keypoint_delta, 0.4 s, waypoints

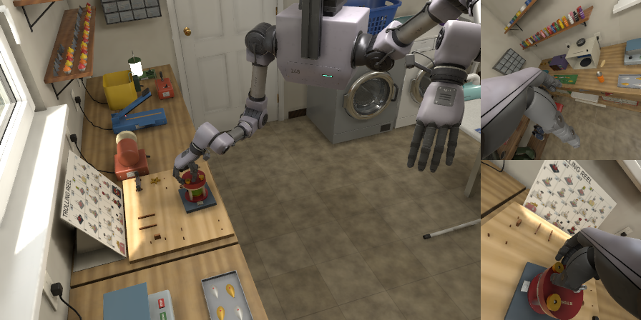R -281 973 1221, 1 100 1, -99 1 -11, 27, tips 15 24 124, 22 66 125, 5 67 126, -12 42 57, -28 39 52. L 347 492 682, 0 100 0, 48 0 88, 96, tips 15 12 123, 26 -105 124, 5 -106 125, -16 -106 122, -40 -102 103. Base. Camera 1127, -4 59 81, 100 7 0

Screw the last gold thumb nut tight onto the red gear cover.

R502500501482499536518499460t500500500i501503500m500503500r500499507l500499506 L500500500 B500500500
